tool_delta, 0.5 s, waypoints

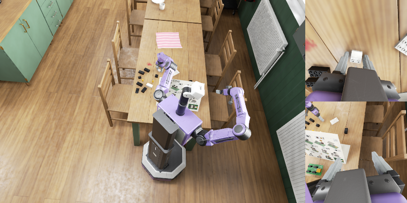R 654 1339 1001, -14 76 63, 98 0 21, 94. L 146 1662 1511, 0 100 0, 80 0 -60, 46. Base. Camera 2431, 3 84 55, 100 -4 0

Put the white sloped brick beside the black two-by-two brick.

R500500500 L500500500500500500454 B500500500
